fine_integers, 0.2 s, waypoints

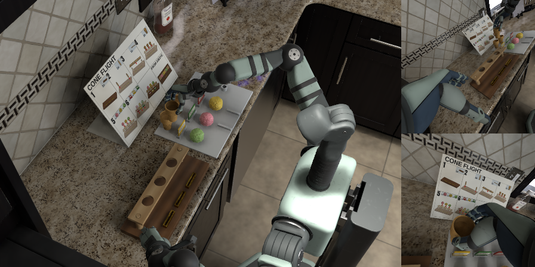R 612 -162 200, 20 39 -90, 89 -46 0, 48, tips 12 8 105, 17 69 105, 3 68 106, -11 63 102. L 382 331 258, -14 -39 -91, -94 33 0, 81, tips 13 10 103, 18 -89 104, 3 -90 105, -11 -90 102. Base. Camera 64 819 1506, 25 -56 -79, -90 -43 2
61203,-16240,20026,-24307,-14841,-5688,4754,1247,841,10480,1735,6862,10535,344,6847,10560,-1064,6270,10220,38158,33142,25826,16047,-22639,3460,8060,1261,1030,10331,1775,-8901,10426,336,-8950,10525,-1056,-9013,10209,0,0,0

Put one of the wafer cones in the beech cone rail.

60177,-10946,20373,-23603,-15554,-5627,3292,1257,1194,10474,1734,6696,10531,345,6753,10526,-1066,6255,10219,38160,33135,25831,16053,-22649,3455,8060,1259,1026,10332,1775,-8897,10428,336,-8946,10526,-1057,-9014,10208,3,5,1
